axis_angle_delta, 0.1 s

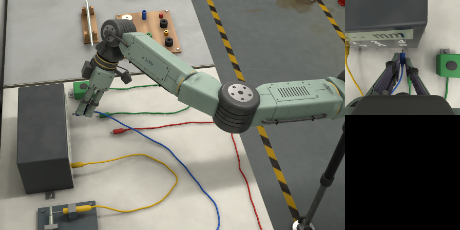R 931 -149 842, 43 18 -89, 7 -98 -17, 13. Base. Camera 861 846 1876, -12 -67 -73, -99 14 3

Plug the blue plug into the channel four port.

position: 0.6 0.0 0.0; rotation: 0.49 -0.78 0.39 0.6; gripper: 0.0
base: 0.0 0.0 0.0
